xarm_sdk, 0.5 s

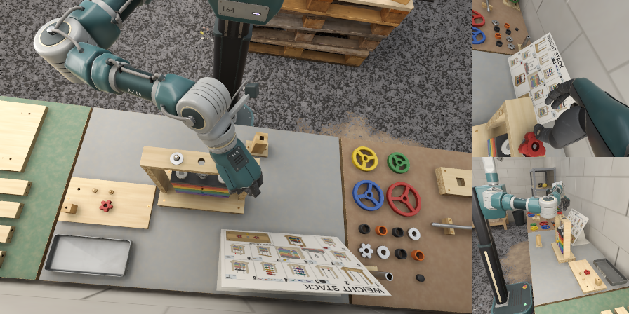R 554 54 363, 1 0 -100, 67 74 1, 39, tips 23 22 124, 24 76 126, 7 76 125, -10 40 66, -21 39 59. Base. Camera 719 -1 933, -35 7 -93, -8 99 10
arm.set_servo_cartesian([554.2, 53.7, 363.3, 179.5, 0.2, 137.9])
arm.set_gripper_position(348)
arm.move_thumb(23.3, 21.6, 123.8)
arm.move_index(23.9, 75.8, 125.6)
arm.move_middle(6.7, 76.1, 125.4)
arm.move_ring(-9.8, 40.2, 66.0)
arm.move_little(-21.0, 39.2, 59.2)
base.move(0.0, 0.0, 0.0)

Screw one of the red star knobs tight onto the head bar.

arm.set_servo_cartesian([530.5, 26.0, 362.0, 179.5, 0.4, 138.0])
arm.set_gripper_position(391)
arm.move_thumb(11.2, 15.9, 124.3)
arm.move_index(23.9, 75.3, 125.5)
arm.move_middle(6.7, 76.6, 125.4)
arm.move_ring(-9.9, 40.3, 65.8)
arm.move_little(-20.7, 39.2, 59.2)
base.move(0.4, -0.2, -0.1)
